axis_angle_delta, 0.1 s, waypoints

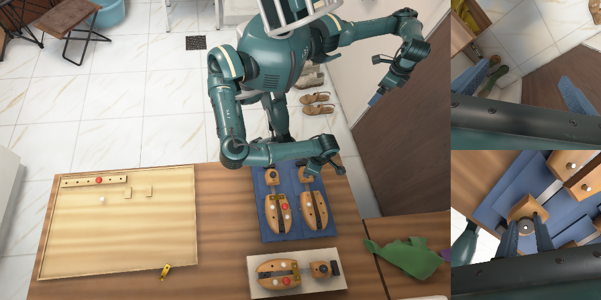R 440 -37 831, 0 0 -100, 61 -79 0, 25. L 317 322 981, -1 0 -100, -39 92 0, 110. Base. Camera 653 -509 1756, -41 21 -89, 43 90 2

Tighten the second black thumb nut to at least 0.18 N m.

right position: 0.0 0.0 0.1; rotation: -0.01 0.01 -1.00 41.6; gripper: 1.3
left position: 0.0 0.0 0.0
base: 0.0 0.0 0.0
